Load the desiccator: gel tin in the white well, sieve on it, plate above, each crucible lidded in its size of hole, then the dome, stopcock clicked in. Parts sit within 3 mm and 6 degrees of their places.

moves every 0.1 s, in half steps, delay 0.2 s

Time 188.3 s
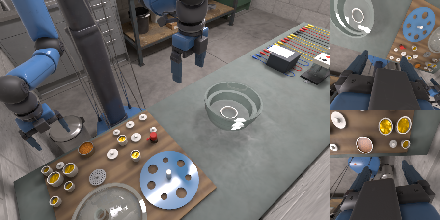C548 R392637347500600500428500430094e380593424 L511591371500600500428500430094e483557442

hold
B501504500
B505513500
B510526500
B515537500
B518547501
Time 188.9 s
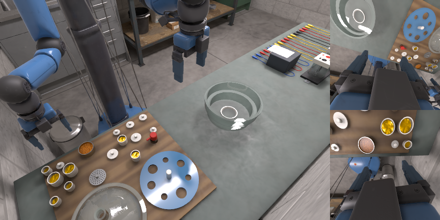C548 R394638348501600500428501430094e382593425 L513591372501600500428501430094e485557443

B521554501
B522557500
B522556500
B520553500
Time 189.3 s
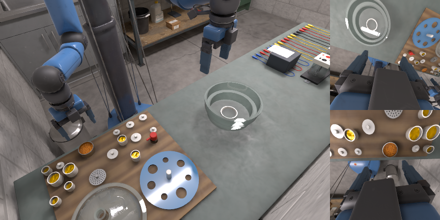C548 R417637357500600500429500430094e401593433 L537591382500600500429500430094e504557451

B518547500
B515538500
B511527500
B506515500
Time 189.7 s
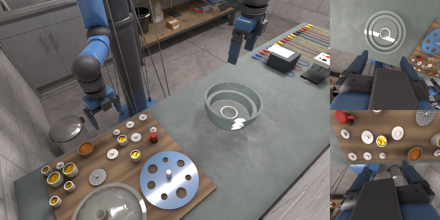C548 R439637367500600500429500430094e424593443 L559591392500600500429500430094e527557461

hold
R490502497
hold
hold
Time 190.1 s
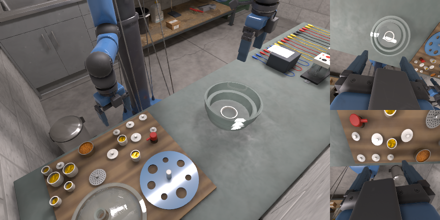C548 R445637369500600500429500430094e432593447 L565592394500600500429499430094e535557465

hold
hold
L505500503
hold
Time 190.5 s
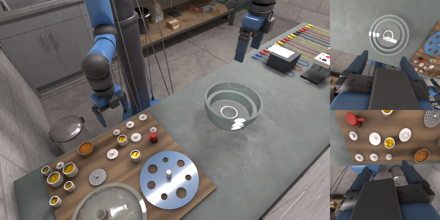C548 R444637369500600500428500430094e432593446 L563591393500600500428500430094e535557464

hold
hold
R486486492498506499480 L506502518490500494500
R475468480497512498500 L517504541478500487500
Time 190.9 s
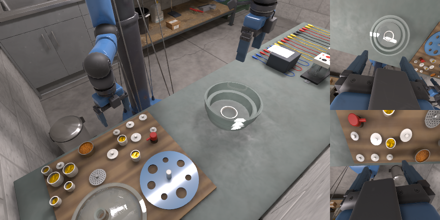C548 R444637369500600500429500430094e432593446 L564591394500600500429500430094e535557464

R462446470493518496500 L527508572477500484500
R448434462491524495500 L530508593480500483500
R441428455489528496500 L530510602483500485500
R438426451484528495500 L529510604488498486500
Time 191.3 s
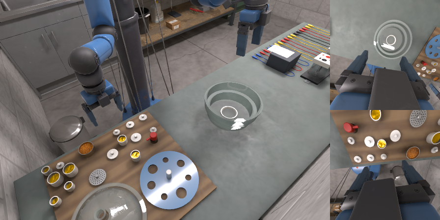C548 R437629363502600496421500438089e431593443 L568592404510599486428497430094e533569475

R438426448481526496500 L530510605494498487500
R439428449481526496500 L532512606496500488500
R449438457483524497500 L532512606496500491500
R460450466488518497500 L530510602497500493500
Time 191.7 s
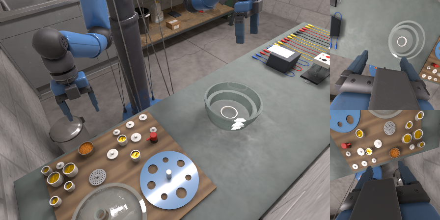C548 R424613353504599483410497456074e429591435 L574594427520595477428498430094e529583495

R471464478491512499500 L527510591497500493500
R482478487494508499500 L521508573497500493500
R492490493 L514504550496500495500
L509502528498498496500
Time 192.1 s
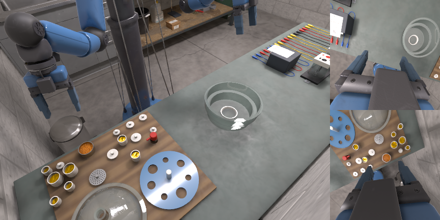C548 R416603346504597475405495468074e425589428 L580596448525593474428500431094e525589511

L504502512499498497500
L502502504
hold
hold
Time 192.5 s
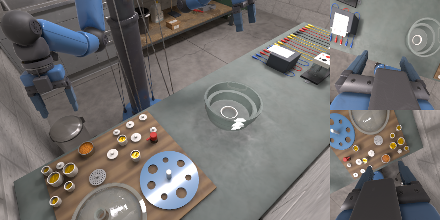C548 R415602345504596474405496469074e425588427 L582597454527592472428500430094e522591517

hold
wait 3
L502498501
hold
hold
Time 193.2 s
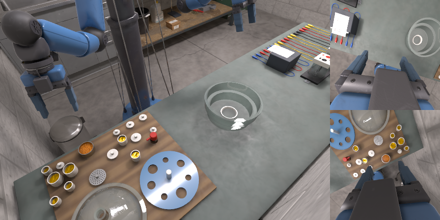C548 R415602345504596474405495469074e425588427 L582597454527592472429500430094e522591517

hold
R502502501 L499504502
R500514500e501516503 L500516500e500516500
R500530500e502534501 L500530500e501532498
R500544500e501544503 L500542500e500542500
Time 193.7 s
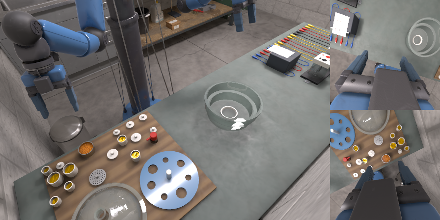C548 R415603345504596474405495469074e425588427 L582598454527592472429500430094e522591517

R500552500e500544507 L500552500e495544504
R500550500e501544505 L500550500e495542504
R500540500e501542503 L500540500e500540500
R500538500e500540500 L500538500e500540500
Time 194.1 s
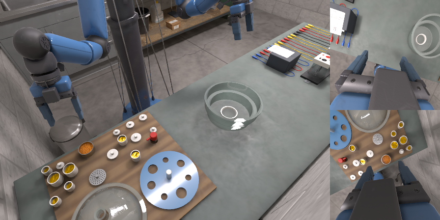C548 R415613346504596474405495469074e425597428 L582608454527592472429500430094e522599517

R500538500e500540500 L499538502e500540500
R500538500e501540503 L499540502e500540500
R500536500e500540500 L500536500e501540498
R500528500e500540496 L500528500e506538494
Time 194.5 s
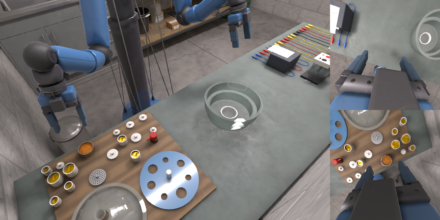C548 R415622345504596474405495469074e425606428 L582617454527592472429500430094e522608517

R500512500e500524496 L500512500e506524494
hold
hold
hold
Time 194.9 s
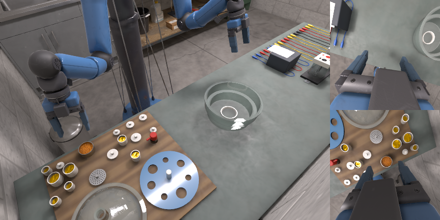C548 R415627345504596474405495469074e425613427 L582621454527592472429500430094e522616517

hold
R499516502502502501500
R496534502504502500500
R493550503508502498500
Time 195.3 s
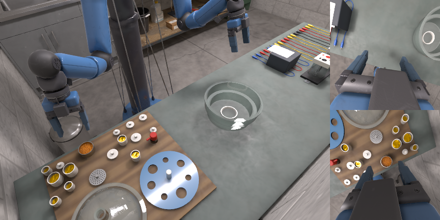C548 R415627345504596474405495469074e425613427 L582621454527592472429500430094e522616517

R492560505510502499500
R494560506508502498500
R494550506508502498500
R495532504
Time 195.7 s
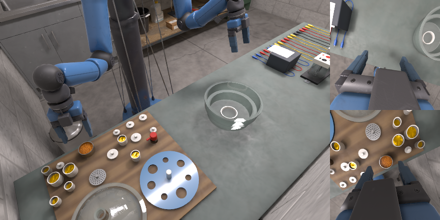C548 R414639346504598480405498470074e425614429 L582621454527592472429500430094e522616517

R497518501502502501500
R499510502
hold
hold
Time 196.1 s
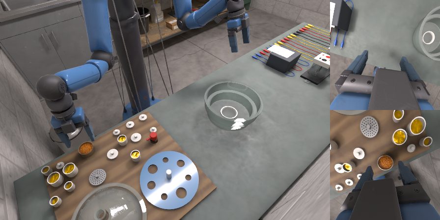C548 R413645347504598483404499471074e425614431 L582621454527592472429500430094e522616517

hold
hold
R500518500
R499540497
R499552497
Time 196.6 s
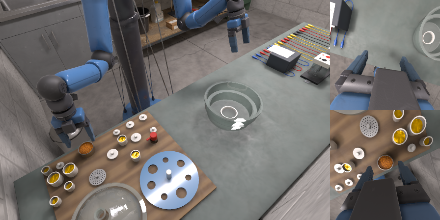C548 R413646347504598483404499471074e425614431 L582621454527592472429500430094e522616517

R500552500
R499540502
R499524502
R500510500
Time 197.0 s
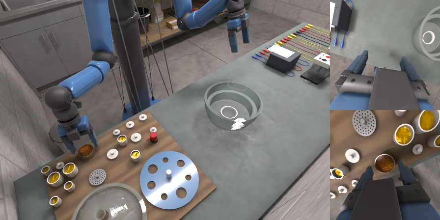C548 R413657347504599483404499471074e426615433 L582621454527592472429500430094e522616517

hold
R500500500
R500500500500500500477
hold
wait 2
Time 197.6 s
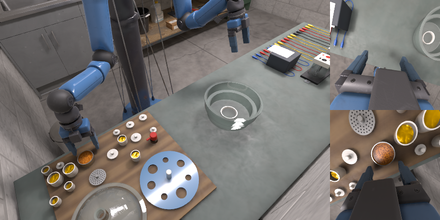C548 R413659347504598483404499471074e426615434 L582621454527592472429500430094e522616517

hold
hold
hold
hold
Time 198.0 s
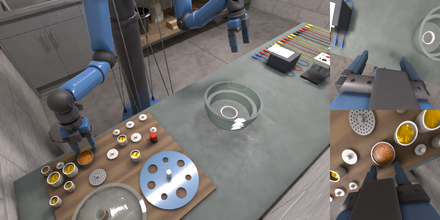C548 R413659347504598483404499471051e426615434 L582621454527592472429500430094e522616517

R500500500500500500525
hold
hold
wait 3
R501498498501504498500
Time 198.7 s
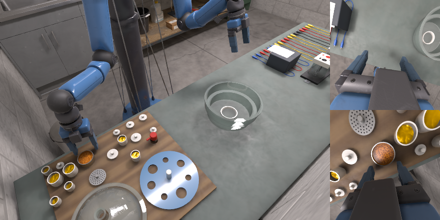C548 R413659347504598483404499471074e426615434 L582621454527592472429500430094e522616517

R504498493501510498500
R509500485500518500500
R511500478500528500500
R509500473500534500500
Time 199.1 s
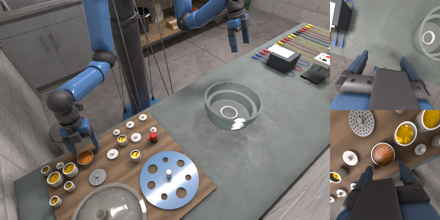C548 R414659346504599483403500475076e426615433 L582621454527592472429500430094e522616517

R505500473500534500500
R503498476500532500500
R501498479500526500500
R498498485500518500500
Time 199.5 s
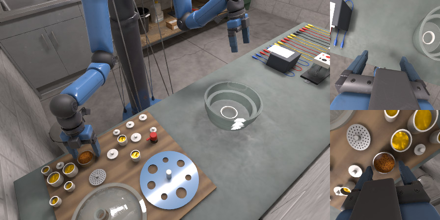C548 R416659340500599483400500498076e426613429 L582621454527592472429500430094e522616517

R499500490500512500500
R500500496500506500500
R501498498500502500500
hold
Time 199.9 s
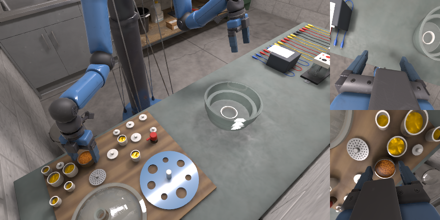C548 R416659337498599483401500513076e427612425 L582621454527592472429500430094e522616517

R499500502
R499500502500500500475
hold
hold
